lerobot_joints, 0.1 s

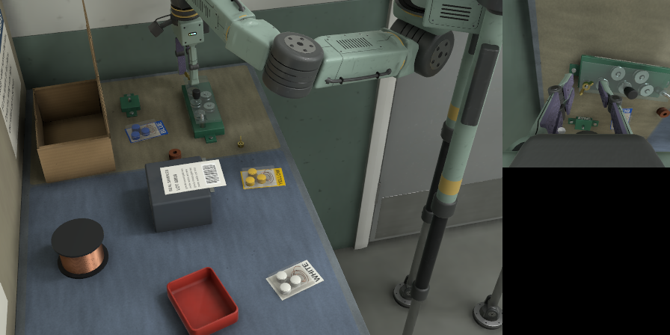R joints -59 102 81 98 -103 -97 101, 726 75 64, -1 0 -100, -62 79 1, 43. Torso joints 580. Base. Camera 213 1277 895, 22 -72 -66, -96 -29 0
{"j1.pos": -59.1, "j2.pos": 102.1, "j3.pos": 81.0, "j4.pos": 98.4, "j5.pos": -103.5, "j6.pos": -97.3, "j7.pos": 100.8, "grip.pos": 36, "t1.pos": 579.5, "forward.pos": 0.0, "left.pos": 0.0, "turn_left.pos": 0.0}

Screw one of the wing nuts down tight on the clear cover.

{"j1.pos": -59.4, "j2.pos": 104.7, "j3.pos": 83.2, "j4.pos": 98.4, "j5.pos": -105.7, "j6.pos": -94.9, "j7.pos": 70.6, "grip.pos": 38, "t1.pos": 579.0, "forward.pos": 0.0, "left.pos": 0.0, "turn_left.pos": 0.0}
